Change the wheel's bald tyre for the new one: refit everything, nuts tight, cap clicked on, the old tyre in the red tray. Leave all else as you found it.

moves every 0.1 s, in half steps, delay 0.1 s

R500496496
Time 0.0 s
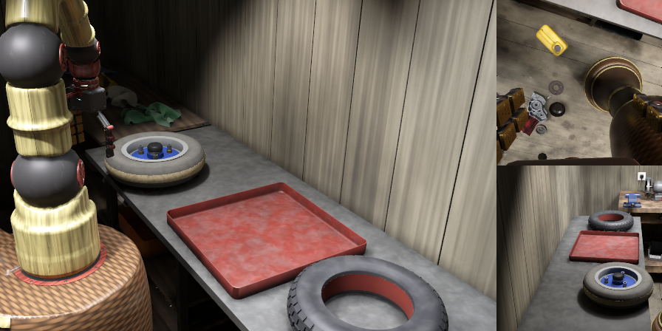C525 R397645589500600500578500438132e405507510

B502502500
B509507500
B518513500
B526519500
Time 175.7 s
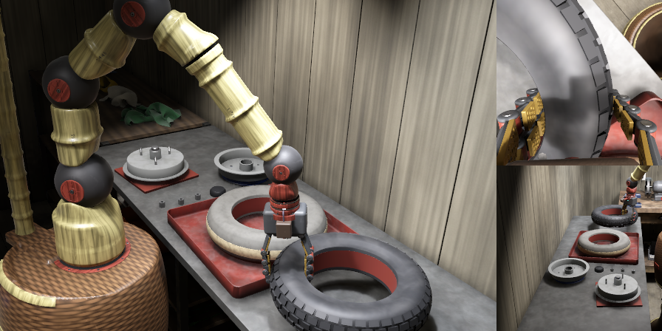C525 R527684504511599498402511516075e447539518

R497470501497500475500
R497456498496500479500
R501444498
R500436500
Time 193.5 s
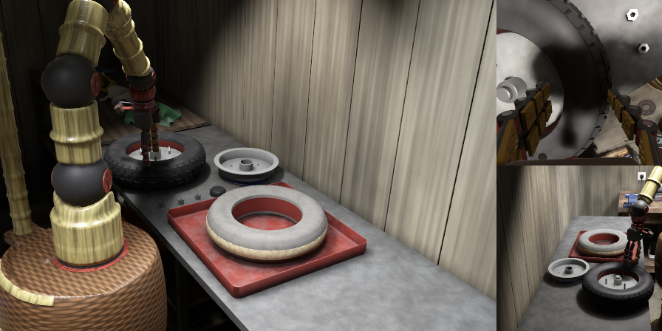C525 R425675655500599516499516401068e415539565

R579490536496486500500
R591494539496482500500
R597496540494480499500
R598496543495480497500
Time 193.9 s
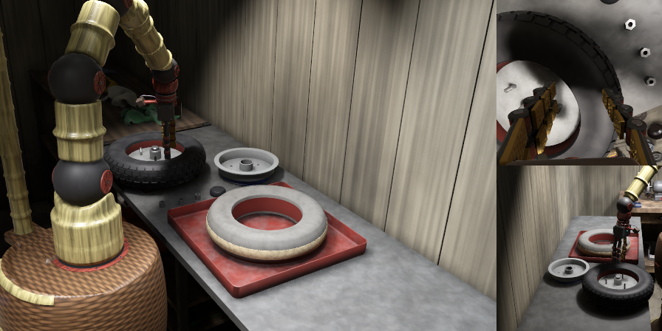C525 R443674664498599512510513401063e423543574

R596496542495480497500
R596496542497478498500
R597496540497478498500
R599496541496478495500
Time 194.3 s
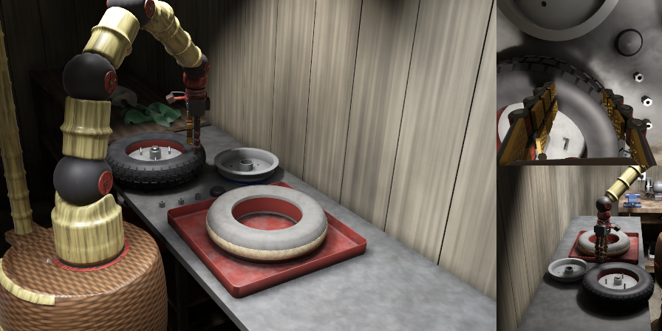C525 R464674674497600508526508404063e434551585

R598496543496478495500
R596496542496480495500
R594496541498482496500
R589498538498484496500
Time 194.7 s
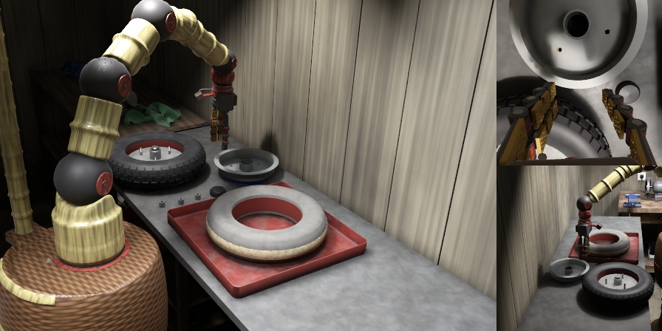C525 R485674684498600503541504409063e445562596

R573508530498486496500
R554520523499488497500
R536536515499492497500
R524548507499494497500
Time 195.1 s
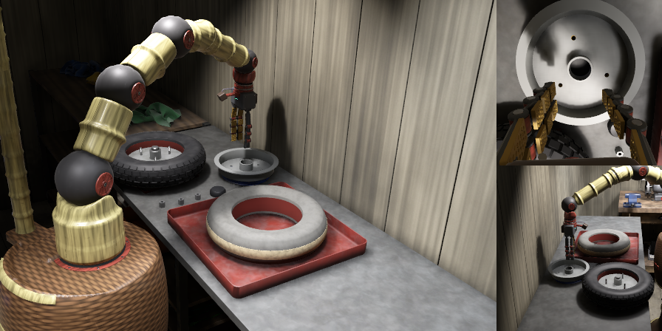C525 R500677690499600501550501413063e453573603

R511548502499494497500
R503538499
R499518497
hold
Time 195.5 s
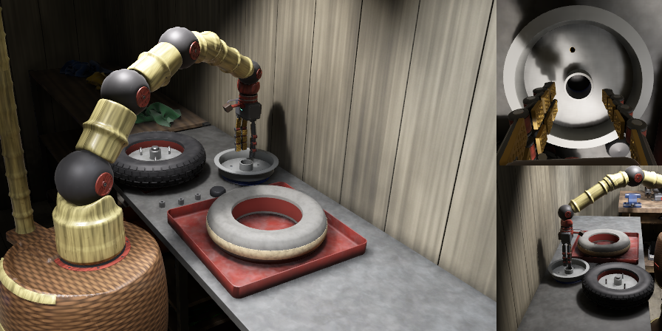C525 R502687691500600499553500415063e454578605

hold
R499496497
hold
hold
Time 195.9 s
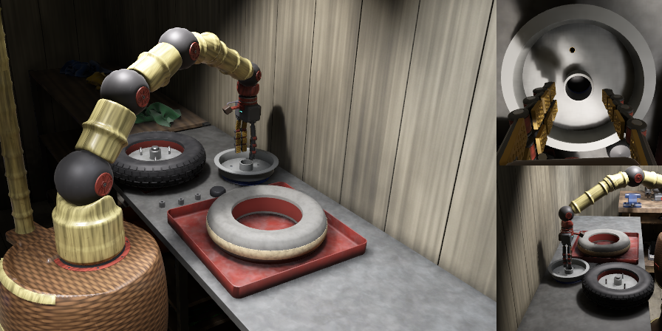C525 R502687691500600500553500415063e454578605

R499496497
R498494499
hold
R499496497
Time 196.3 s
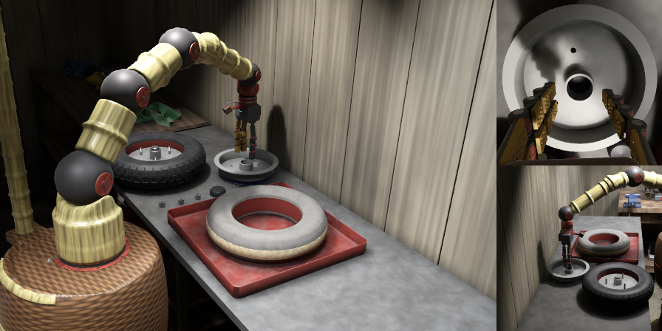C525 R502687692500600500553500415063e454578605

hold
hold
R502514497
R503530495
R501544494
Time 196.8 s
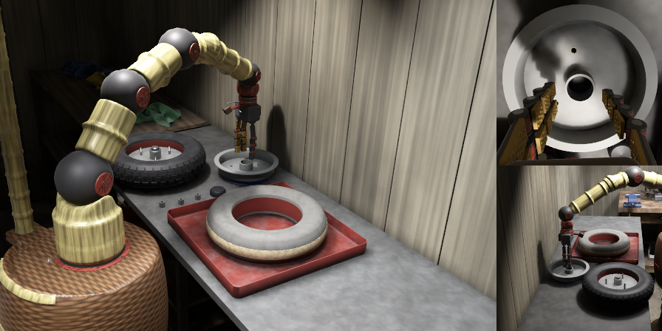C525 R502690692500600500553500415063e455579606

R501542498
R499534497
R499522497
R500508496
